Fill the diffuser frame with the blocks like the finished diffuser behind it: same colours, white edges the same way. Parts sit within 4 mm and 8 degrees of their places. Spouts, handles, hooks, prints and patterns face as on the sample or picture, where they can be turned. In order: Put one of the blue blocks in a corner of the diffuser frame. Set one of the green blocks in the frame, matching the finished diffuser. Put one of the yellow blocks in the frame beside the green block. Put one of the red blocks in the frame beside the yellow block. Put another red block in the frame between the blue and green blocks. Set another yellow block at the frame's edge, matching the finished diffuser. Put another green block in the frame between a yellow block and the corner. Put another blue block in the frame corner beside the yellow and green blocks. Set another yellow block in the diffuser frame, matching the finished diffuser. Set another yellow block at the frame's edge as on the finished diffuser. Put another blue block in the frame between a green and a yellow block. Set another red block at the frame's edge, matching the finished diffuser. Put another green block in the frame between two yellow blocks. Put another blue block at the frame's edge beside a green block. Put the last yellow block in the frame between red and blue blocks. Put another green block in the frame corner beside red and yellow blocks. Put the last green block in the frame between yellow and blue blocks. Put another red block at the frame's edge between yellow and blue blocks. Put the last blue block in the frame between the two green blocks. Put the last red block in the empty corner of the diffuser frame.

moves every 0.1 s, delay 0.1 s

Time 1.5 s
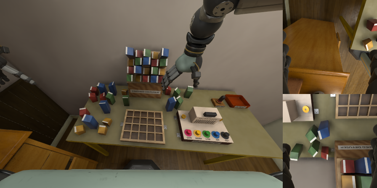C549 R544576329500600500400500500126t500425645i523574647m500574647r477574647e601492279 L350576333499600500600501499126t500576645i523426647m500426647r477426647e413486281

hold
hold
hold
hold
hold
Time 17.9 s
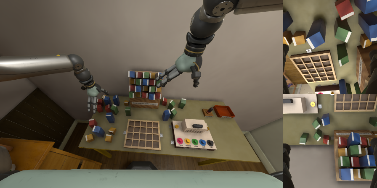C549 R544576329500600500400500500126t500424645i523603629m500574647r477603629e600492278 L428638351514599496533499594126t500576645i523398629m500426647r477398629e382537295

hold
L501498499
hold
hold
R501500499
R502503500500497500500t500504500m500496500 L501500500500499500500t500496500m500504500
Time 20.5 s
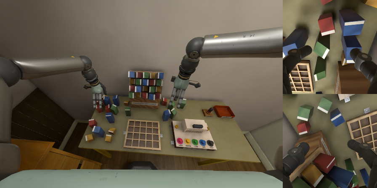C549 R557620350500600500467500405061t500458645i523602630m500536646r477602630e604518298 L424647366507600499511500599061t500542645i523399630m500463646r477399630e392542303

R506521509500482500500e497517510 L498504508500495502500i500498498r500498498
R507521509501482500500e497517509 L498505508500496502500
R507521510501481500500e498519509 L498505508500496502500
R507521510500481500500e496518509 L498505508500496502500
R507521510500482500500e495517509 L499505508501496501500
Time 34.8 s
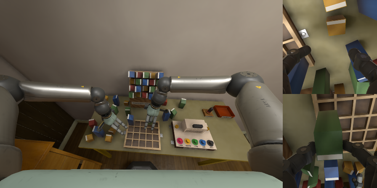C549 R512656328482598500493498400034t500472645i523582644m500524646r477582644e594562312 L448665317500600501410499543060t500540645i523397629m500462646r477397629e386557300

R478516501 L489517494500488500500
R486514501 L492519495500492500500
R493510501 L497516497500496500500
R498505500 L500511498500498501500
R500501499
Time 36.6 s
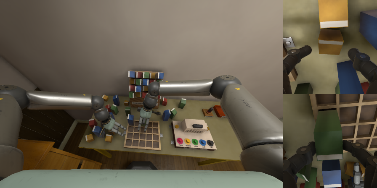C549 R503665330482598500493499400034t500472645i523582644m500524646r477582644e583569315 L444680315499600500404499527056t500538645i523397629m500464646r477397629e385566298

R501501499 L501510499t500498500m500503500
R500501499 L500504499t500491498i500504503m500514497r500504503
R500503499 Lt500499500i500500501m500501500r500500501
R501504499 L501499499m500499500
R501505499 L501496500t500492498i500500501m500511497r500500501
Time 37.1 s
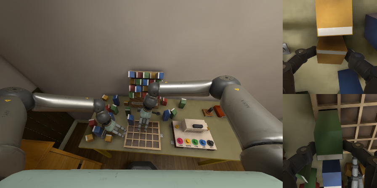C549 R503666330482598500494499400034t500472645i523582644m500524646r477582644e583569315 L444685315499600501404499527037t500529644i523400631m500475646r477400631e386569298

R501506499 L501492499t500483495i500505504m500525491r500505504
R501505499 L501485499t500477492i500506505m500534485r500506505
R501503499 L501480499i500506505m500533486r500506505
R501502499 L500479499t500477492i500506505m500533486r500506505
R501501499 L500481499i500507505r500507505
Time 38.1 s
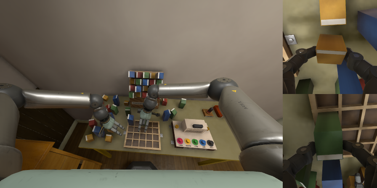C549 R503670330482598501494499400034t500472645i523582644m500524646r477582644e582571314 L444674315499600501404499527034t500528644i523413641m500476646r477413641e384564297

Rt500506499m500490498 L501491499500501500500
Rt500499500i500501500m500500501r500501500 L504483500500502500500i500505502r500505502
Ri500501500m500501500r500501500 L513473501500506500500i500504502r500504502
Rt500499500 L522466503500511500500e515480514
Rm500500499 L529465504500515500500
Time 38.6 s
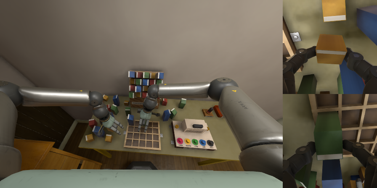C549 R503670330483598501494499400038t500470645i523583643m500526647r477583643e583571315 L446668315499600501405499531034t500527644i523420644m500476646r477420644e384561298

Rt500498499m500502499 L532470505500517500500
R503499498t500493500i500507496m500508500r500507496 L533472505500518500500
R505499498t500488500i500513491m500513500r500513491 L533472505500518500500
R510499498t500491500i500514491m500511500r500514491 L534474505500518500500e532479517
R516500498t500495500i500512491m500506500r500512491 L534478505500518500500e535473516
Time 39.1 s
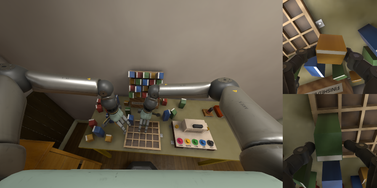C549 R504670329482598501494499400050t500465645i523588641m500532646r477588641e583571314 L463651318500600501420499559034t500527644i523422645m500476646r477422645e396550307

R531500497i500509493r500509493 L533485505500518500500e533480513
R545498497i500506495r500506495e539493486 L532493504500517500500e532492512
R551492502500500501500e542488482 L533499504500517500500e532499511
R549486509500501501500i500502498r500502498e538486481 L533502505500517500500e532501510
R546483516500501501500e534485482 L532506505500518499500e533504509
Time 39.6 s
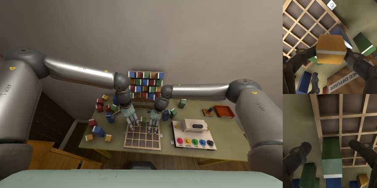C549 R522668330482598501494500400060t500460645i523601631m500538646r477601631e599568308 L480645322500600501444499583034t500527644i523422645m500476646r477422645e414542314

R541479522500501501500 L532506505500518499500
R539478529500502501500 L532507505500518500500
R537481534500502502500 L532507505501518500500
R533484539501502502500 L531508505501518499500
R527487542501502501500 L531510505500517499500
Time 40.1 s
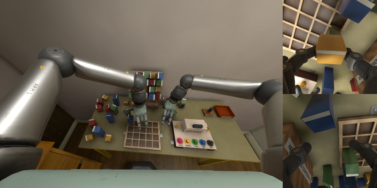C549 R546658343479598501491499400060t500460645i523602629m500538646r477602629e614560299 L498648325500600500476500597034t500527644i523422645m500476646r477422645e433544319

R520490547501503501500 L531514505500517500500
R514494550501503501500 L528520505500516500500
R509503551501502501500 L520531503500512499500
R504512547501501501500 L511540501501507499500
R500523539501502501500 L504544500
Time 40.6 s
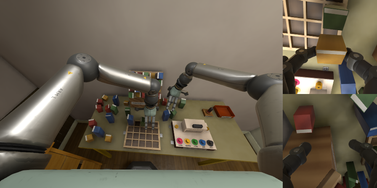C549 R556655369476597503486500401060t500460645i523602629m500538646r477602629e605559305 L514659328500600499505501600034t500527644i523422645m500476646r477422645e449551319

R498530527 L500540499
R499526514 L499527498
R500516505 L499516498
R500507500 L499507498
L499501498
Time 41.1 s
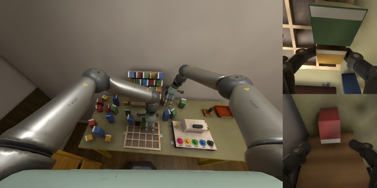C549 R557668383475597503485500401060t500460645i523602629m500538646r477602629e590567312 L516678328501600500508500600034t500527644i523422645m500476646r477422645e455563317

R499499498
hold
hold
hold
R498498498 L498499499
R497498497 L497499499
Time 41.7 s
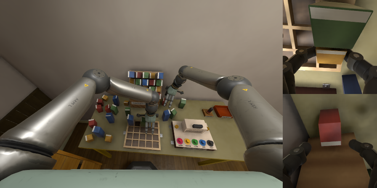C549 R557669383475597504485500401060t500460645i523602629m500538646r477602629e589567312 L516678328501600500508500600034t500527644i523422645m500476646r477422645e455564318

hold
hold
hold
hold
L500500499500500501500
L500504499
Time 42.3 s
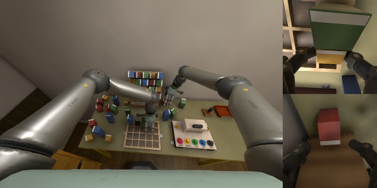C549 R556669383475597504485500401060t500460645i523602629m500538646r477602629e589567312 L515678328500600500508500600034t500527644i523422645m500476646r477422645e454564318

L499508499
L499509499
L499507498
L499504499
L499501499
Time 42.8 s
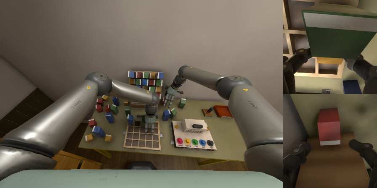C549 R556669383475597504485500401060t500460645i523602629m500538646r477602629e589567312 L515682328500600500508500600034t500527644i523422645m500476646r477422645e456566317

L499500499
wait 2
Lt500483495m500526491
L499499499500501500500t500494499m500509498
Lt500501500m500500501
Lm500499500
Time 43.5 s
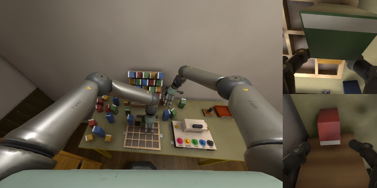C549 R556669383475597504485500401060t500460645i523602629m500538646r477602629e589567312 L515683328500600500508500600035t500528644i523422645m500475646r477422645e456567317

Lt500501500
L499499499m500500499
L499498499t500503500m500498500
L499495499t500507500i500492496m500492500r500492496
L499490499t500512500i500486492m500488500r500486492
L498483499t500509500i500486492m500490500r500486492
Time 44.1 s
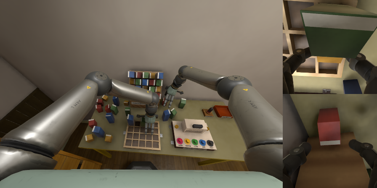C549 R556669383475597504485500401060t500460645i523602629m500538646r477602629e589567312 L515681328500600500509500600046t500533645i523419644m500469646r477419644e456566317

L494468499500501500500t500505500i500487491r500487491
L487456500500503500500i500488491m500498500r500488491
L473457501500506500500i500490492r500490492
L460465502500510500500
L452472505500512500500
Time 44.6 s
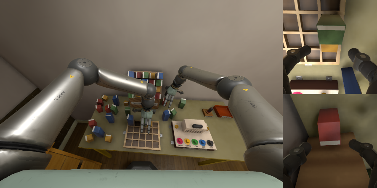C549 R556669383475597504485500401060t500460645i523602629m500538646r477602629e589567312 L506663329500600501516499599059t500539645i523400631m500462646r477400631e446554319

L450478506499513500500e456475496
L449482507499514500500e458477493
L448484508500514500500e457481490
L448490510500514500500e458486488
L447496511500515500500
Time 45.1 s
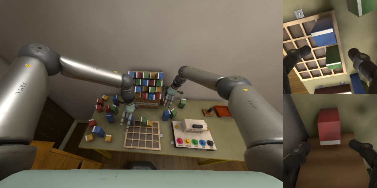C549 R556669383475597504485500401060t500460645i523602629m500538646r477602629e590568312 L479652333500600500540500591059t500539645i523398630m500462646r477398630e421540316

L447500513500515500500
L447502515500515500500e466502486
L449504516500515501500e467509486
L447505517501515501500e467516485
L449508518501514500500e472516486
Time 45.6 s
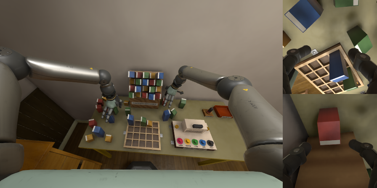C549 R556669383475597504485500401060t500460645i523602629m500538646r477602629e590567312 L450653342500600500565500576059t500539645i523398630m500462646r477398630e400539308

L449511520501515500500e478517488
L451514521500515501500e487515493
L453515522500514501500e492516496
L453515523501514500500e493517496
L454515523501514500500e499514500
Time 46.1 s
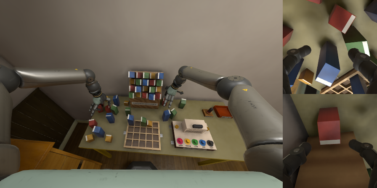C549 R556669383475597504485500401060t500460645i523602629m500538646r477602629e590568312 L423661353500600499583500556059t500539645i523398630m500462646r477398630e388547301

L459516522501513501500e503518504
Re495499502 L465517519501512501500e508520506
L477516511500508500500
L489512506500504500500
L498506501
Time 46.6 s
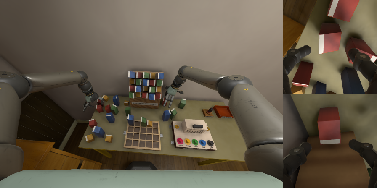C549 R556669383475597504485500401060t500460645i523602629m500538646r477602629e590567312 L405670364501600499592499538059t500539645i523398630m500462646r477398630e389556301

L500500500e503507501
Le502506501
hold
L501501498t500499500m500502500
L502511498t500495500m500505500
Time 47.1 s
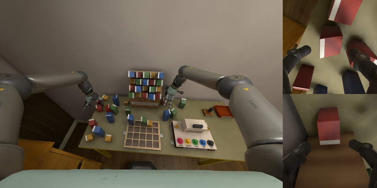C549 R556668383475597504485500401060t500460645i523602629m500538646r477602629e590567312 L405670364500600500593500538059t500539645i523398630m500462646r477398630e389558302

L503521498t500492500m500509500
L502521498t500489500m500511500
L501516499t500489500m500511500
L500509499501499500500t500494499i500501501m500508498r500501501
L500504498t500500501i500499500m500500501r500499500
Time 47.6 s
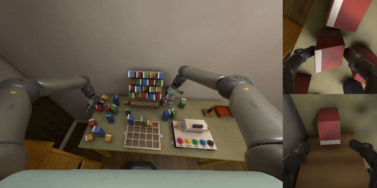C549 R556669383475597504485500401060t500460645i523602629m500538646r477602629e590567312 L405680364500600499593500538038t500529645i523398630m500473646r477398630e392563303

Lt500494499i500501501m500510498r500501501
Lt500485496i500505504m500523493r500505504
L501497499t500476491i500507506m500534485r500507506
L501492499i500507505r500507505
L500484499t500476491i500504503m500534485r500505503
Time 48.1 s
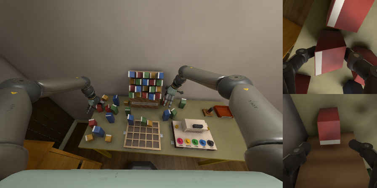C549 R556669383475597504485500401060t500460645i523602629m500538646r477602629e590567312 L405680364501600500592499538034t500528644i523405636m500476646r477405636e392564303

L500478499i500504502r500504502
L501478498i500501501
L501480498r500498499
L500489499
L501495500
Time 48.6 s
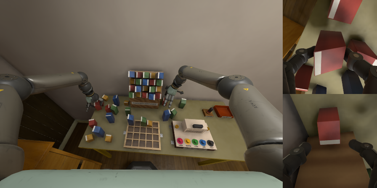C549 R556668383475597504485500401060t500460645i523602629m500538646r477602629e590567312 L405670364500600500592499539034t500527644i523412641m500475646r477414642e389558302

hold
hold
hold
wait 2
L502499498
hold
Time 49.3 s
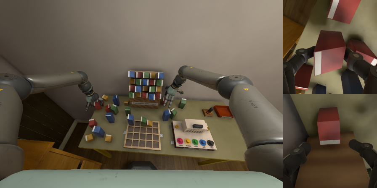C549 R556669383475597504485500401060t500460645i523602629m500538646r477602629e590567312 L405670364501600500592499539034t500527644i523411640m500475646r477411640e389558302

hold
hold
L504491497500498500500
L509483495500494500500
L516476492500489500500
L523473489500485501500
